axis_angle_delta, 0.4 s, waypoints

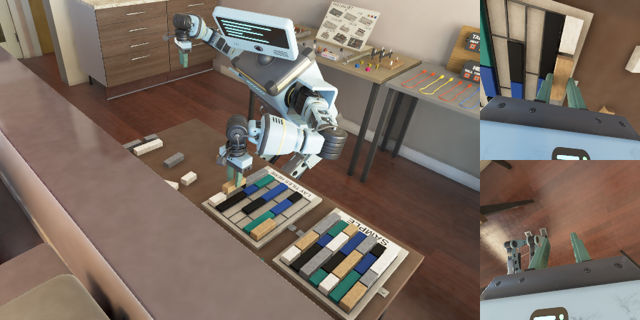R 364 -437 166, 0 1 -100, 0 -100 -1, 41. L 516 428 69, 0 0 -100, 28 -96 0, 27. Base. Camera 996 1269 842, -42 -70 -58, -88 47 6

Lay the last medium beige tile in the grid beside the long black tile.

right position: 0.0 0.1 0.0; rotation: -0.78 0.40 0.49 0.3
left position: 0.0 -0.1 -1.0; gripper: 2.0
base: 0.0 0.0 0.0
